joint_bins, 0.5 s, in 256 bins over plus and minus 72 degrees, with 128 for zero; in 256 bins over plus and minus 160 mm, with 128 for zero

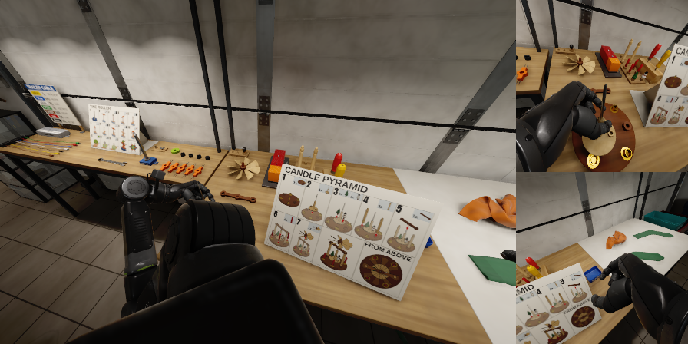R joints 73 22 -50 114 52 -85 89, 459 47 334, 1 64 -77, 100 -1 0, 21, tips 15 21 124, 15 72 126, 6 44 75, -10 40 66, -21 39 59. L joints -32 3 108 116 93 -101 9, 13 510 141, 59 -46 -66, -57 -82 6, 12, tips 15 -26 124, 16 -63 126, 6 -44 74, -10 -40 66, -21 -39 60. Torso joints 339. Base. Head 68 39. Camera 27 81 602, 28 72 -63, 93 -37 -1

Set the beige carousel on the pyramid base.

128 128 128 128 128 128 128 58 128 128 128 128 128 128 128 128 128 128 128 128 128 128 128 121 129 123 118 136 128 123 26 128 131 128 129 134 128 128 128 128 128 128 128 128 128 128 129 128 128 128 128 128
